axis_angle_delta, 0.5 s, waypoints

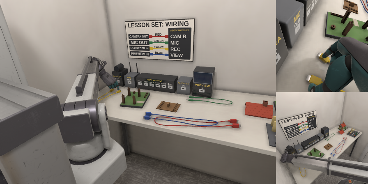R 679 429 35, 34 16 -93, 1 -99 -17, 43, tips 15 5 121, 15 90 121, 7 36 87, -8 31 78, -18 32 71. Base. Camera -276 -492 596, 73 54 -43, 56 -82 -8

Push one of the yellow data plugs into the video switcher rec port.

position: -0.5 -1.6 1.0; rotation: -0.29 -0.66 0.69 3.3; gripper: 2.2; thumb: 0.1 1.5 -1.6; index: 0.2 -1.6 -1.6; middle: -0.1 0.0 0.0; ring: 0.0 0.0 0.0; little: 0.1 0.0 0.0
